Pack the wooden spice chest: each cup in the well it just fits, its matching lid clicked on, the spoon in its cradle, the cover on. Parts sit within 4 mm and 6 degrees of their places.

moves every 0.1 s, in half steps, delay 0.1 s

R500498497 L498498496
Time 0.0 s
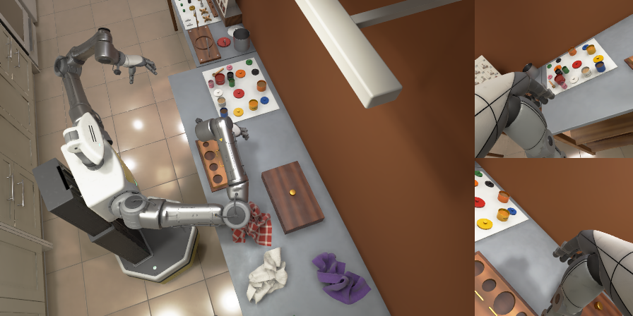C563 R482813434500600500583500555104t509490633i525612635m507613635r489613631e489790342 L374801518500600500417500445104t509510633i525388635m506387635r489387631e281793527

B500503497
B500510489
B501521479
B502531469
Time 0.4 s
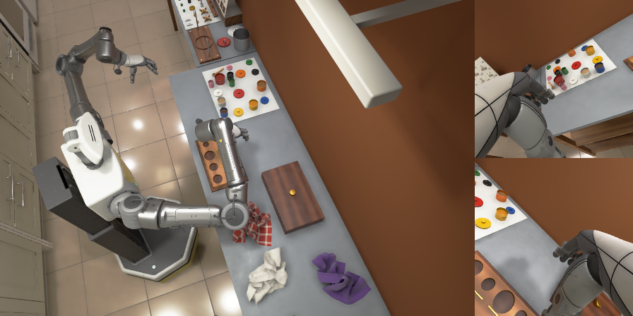C563 R482813432500600500584500553104t509490633i525612635m507613635r489613631e487790341 L376800519500600500415500447104t509510633i525388635m506387635r489387631e282793530

B502540459
B503547451
B504554445
B504559440
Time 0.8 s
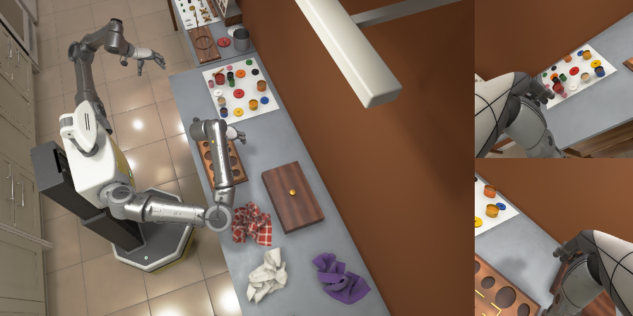C563 R478813430500600500591500542104t509490633i525612635m507613635r489613631e473790339 L384800530500600500409500458104t509510633i525388635m506387635r489387631e292793550

B504561436
B505563435
B505563436
B504560438
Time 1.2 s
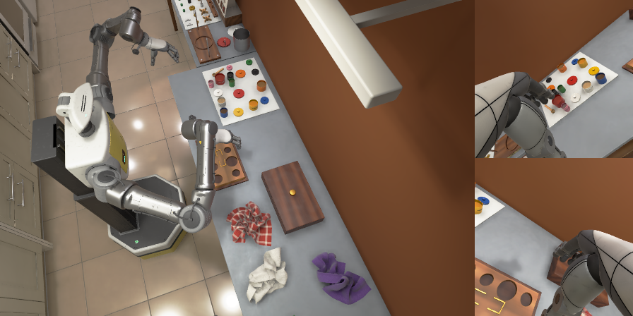C563 R473813427500600500597500523104t509490633i525612635m507613635r489613631e451790338 L400800543500600500403500477104t509510633i525388635m506387635r489387631e313793580

B504556442
B504551448
B503543456
B502534464
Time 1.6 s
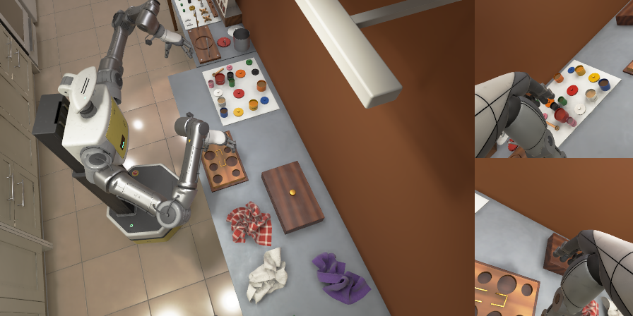C563 R468813426500600500600500508104t509490633i525612635m507613635r489613631e430790342 L414801552500600500400500492104t509510633i525388635m506387635r489387631e337792604

B501525473
L497496494 B500515484
hold
hold
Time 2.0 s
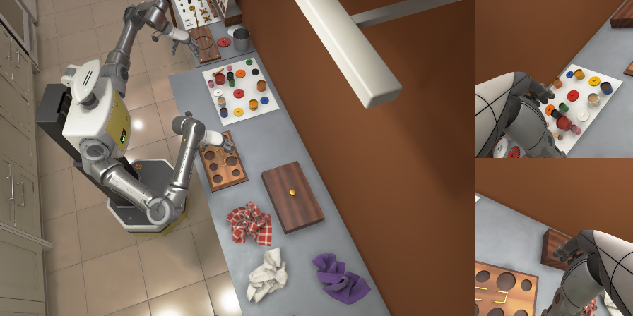C563 R466813425500600500600500500104t509490633i525612635m507613635r489613631e420790344 L422801555500600500400500501104t509510633i525388635m506387635r489387631e350792614

hold
hold
hold
hold
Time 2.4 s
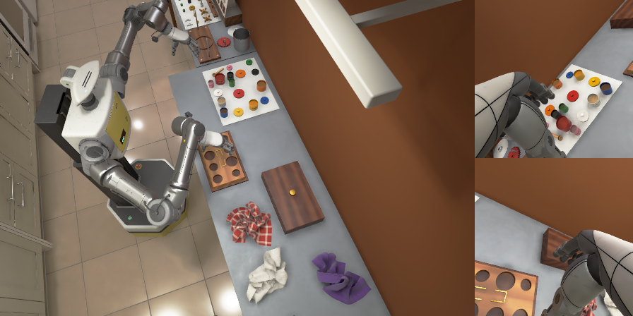C563 R466813424500600500600500500104t509490633i525612635m507613635r489613631e420790344 L422800555500600500400500500104t509510633i525388635m506387635r489387631e351793614

hold
hold
hold
hold
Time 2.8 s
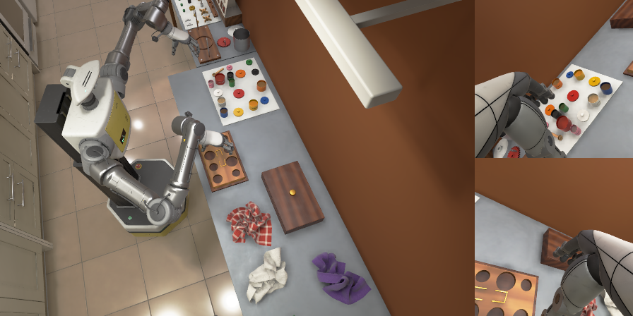C563 R465813425500600500600500500104t509490633i525612635m507613635r489613631e420790344 L422800555500600500400500500104t509510633i525388635m506387635r489387631e350793614

hold
Lr500504501
Lr499525498
Li501500500r499561478
Lr500564450
Lr502541444
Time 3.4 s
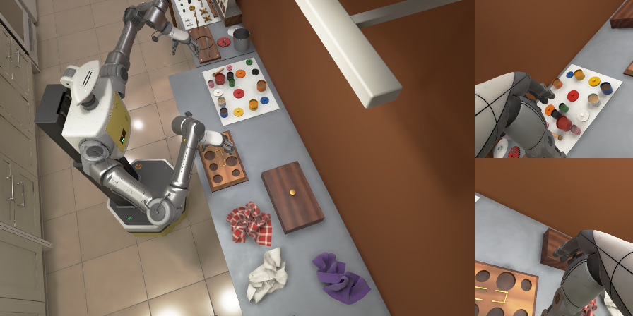C563 R465813425500600500600500500104t509490633i525612635m507613635r489613631e420790344 L422800555500600500400500500104t509510633i525388635m506387635r487416629e350793614

Lr502511461
Lr501500486
Lr500500496
R497498492 L504500498500498500500t501496501i500503501m500502500
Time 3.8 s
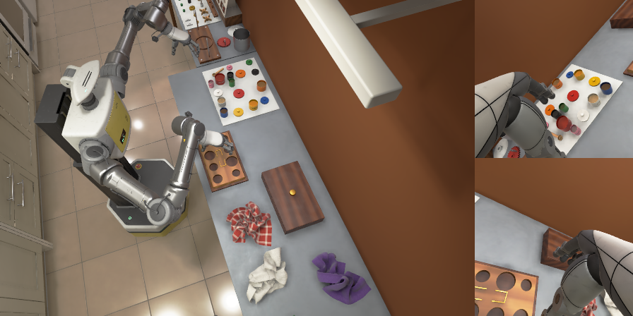C563 R465813425500600500600500500104t509490633i525612635m507613635r489613631e420790344 L422801555500600500400500500104t509510633i526388635m506387635r489456573e350793614

R497498470500502500500 L521510500500494500500t501492501i500507501m500506500
R496498442500506500500 L543520501500490500500t502490500i500510500m500509500
R495500417500508500500 L566528498501486499500t502489500i500510500m500511500
R494500400500508500500 L581536500501482499500t502490500i500509499m500511500e532446489
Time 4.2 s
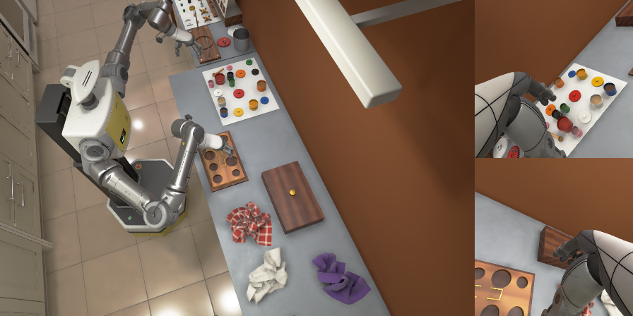C563 R465813419500600500600500498104t509490633i525612635m507613635r489613631e417790340 L428803555499600500400499496092t510502634i526395636m506393635r489457572e351789614

R495500393500510500500 L587540503500480497500t502490500i500509500m500511500e562494489
R495498393500510500500 L592542505498480496500t501496500i500504500m500505500
R495498395500510500500 L592542505500480497500t501496500i500505500m500505500
R495498395500510500500 L591542504501480499500t500496500r500500499
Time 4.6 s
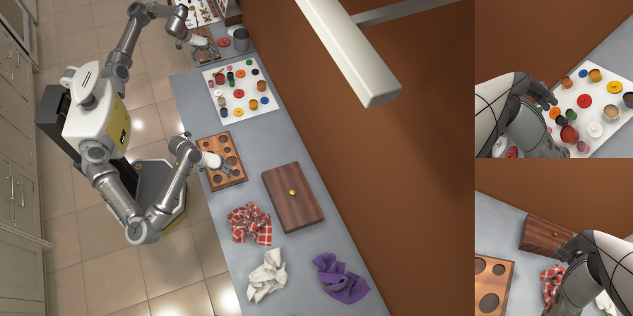C563 R465813396500600500600500491104t509490633i525612635m507613635r489613631e401789325 L447812556499600500402499482069t512491634i526406636m506406635r489457572e363786611

R493498394500510500500 L591542501501480499500t500501500i500499500m501500500
R492500393500510500500e429496462 L591542501501480496500t500499500i500501500m500502500
R495500393500510500500e432494468 L592542503501480496500t500492500i500505500m500505500
R495500395500510500500 L591542504503480497500t500499500i499500500m500501500
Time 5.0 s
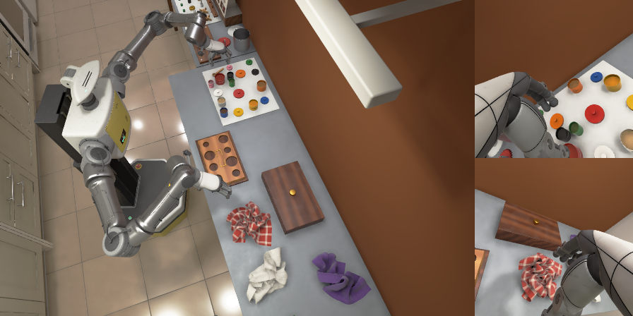C563 R464813373500600500599500484104t509490633i525612635m507613635r489613631e384787314 L467821558499600499405499467067t512490634i526407636m507407635r489457571e381796606

R495498398500510500500 L591542504501480499500i500501500m500501500r500500501e569542457
R493498407500510500500 L591542504500482497500m500499500
R494498427499508499500 L591544504503480497500
R495498452499506499500 L591544504503480497500
